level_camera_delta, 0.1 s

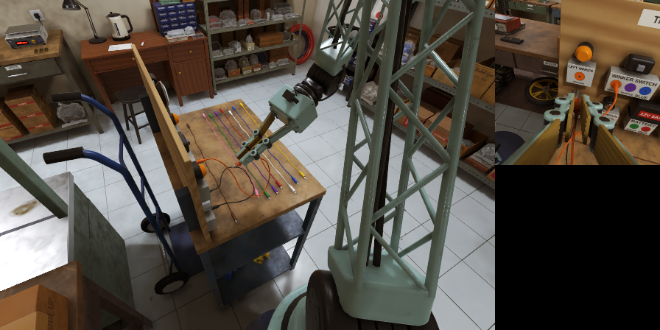R -7 491 504, -71 50 -49, -57 0 82, 10. Camera 1585, 0 72 69, 100 0 0

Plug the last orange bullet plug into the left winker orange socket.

R468506468499511500490
